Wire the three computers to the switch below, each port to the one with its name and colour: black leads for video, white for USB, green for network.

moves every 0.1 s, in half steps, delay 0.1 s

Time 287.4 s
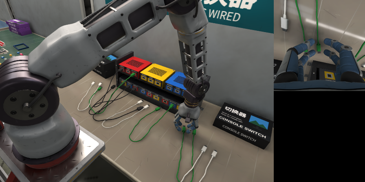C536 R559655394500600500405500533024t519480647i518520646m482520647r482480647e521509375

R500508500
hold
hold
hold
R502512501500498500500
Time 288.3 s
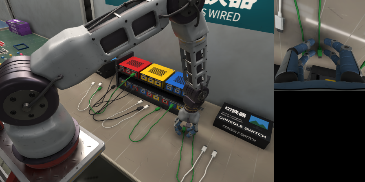C536 R560663393500600500404500529024t519480647i518520646m482520647r482480647e523515376

R500506500
Rt500499500
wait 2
Rt500504500i500497500m500497500r500503500
R500506500t500505500i500496500m500495500r500505500
Ri500496500
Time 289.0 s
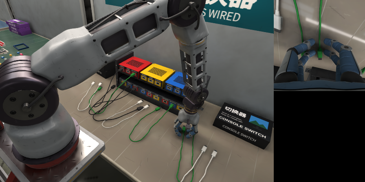C536 R560664393500600500404500528021t519482647i518519646m482519647r482481647e524516377

Rt500505500i500496500m500495500r500505500
R497504501t500505500i500496500m500495500r500505500
Rt500505500i500496500m500495500r500505500
Rt500505500i500496500m500499500r500501500
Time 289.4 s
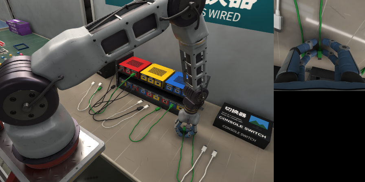C536 R560664393500600500404500528010t519488647i518514646m482515647r482486647e524516377

Rt500505500i500496500
Rt500505500i500496500m500500499r500500499
Rt500504500i500496500
Rt500505500i500495500
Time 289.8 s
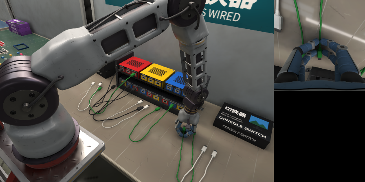C536 R560664393500600500404500528001t519493647i518510647m482515647r482486647e523516377

Rt500506500i500495500
Ri500494499m500501500
Ri500493499
Rt500504498i500496498
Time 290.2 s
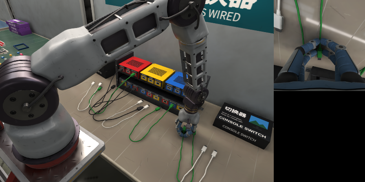C536 R560664393500600500404500528000t519495648i518510648m482515646r482485646e523516377

Rt500520489i500474486m500477490r500522490
Rt500534476i500456466m500458472r500541472
Rt500541465i500447448m500449456r500550457
Ri500449449m500450457
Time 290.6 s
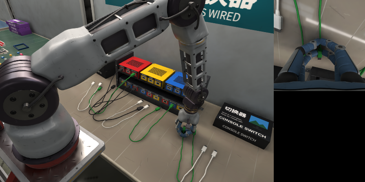C536 R560664394500600500404500528000t519499646i518506646m482513645r482489645e523516377

Rt500538467i500450451m500451458
hold
hold
R500486500
R498464503
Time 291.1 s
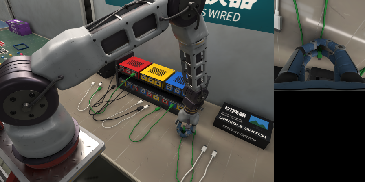C536 R560664393500600500404500528000t519498646i518507646m482512645r482489645e523516377

R489442517500510500500
R479432532500520500500
R470442545501526498500
R465462554501532498500
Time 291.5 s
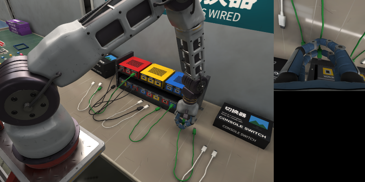C536 R557652398501600500407500538000t519499646i518507646m482512645r482489645e518507377

R464478558503532499500
R472488553502528501500
R491506539500518500500
R503522524i500449451
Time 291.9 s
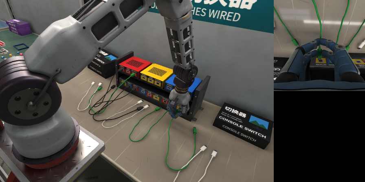C536 R550647410501600501418501557000t519499646i518507646m482512645r482489645e511502384

R505520511
hold
hold
hold
hold
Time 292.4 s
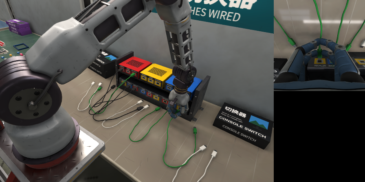C536 R551651412502600501418501558000t519499646i518507646m482512645r482489645e512505386

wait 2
R502502504
R504502508502502501500
R506502509
R506500506
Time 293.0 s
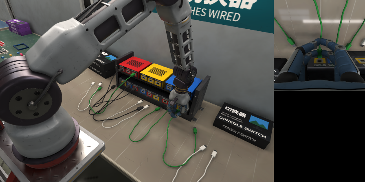C536 R552651413501600502419500559000t519499646i518507646m482512645r482489645e512506387

R506500506
R506500506
R504500505
R502500504
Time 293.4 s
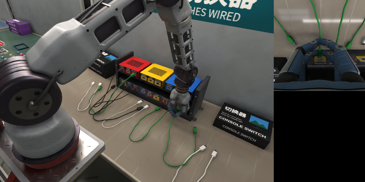C536 R553651414501600502419500558000t519499646i518507646m482512645r482489645e512507387

hold
R502500501
hold
hold
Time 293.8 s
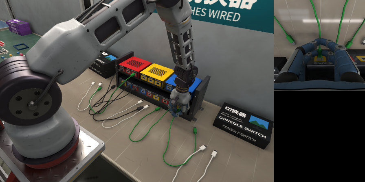C536 R553651415501600502419500558000t519499646i518507646m482512645r482489645e512507387

hold
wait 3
R503496502
R506494506
R507496507
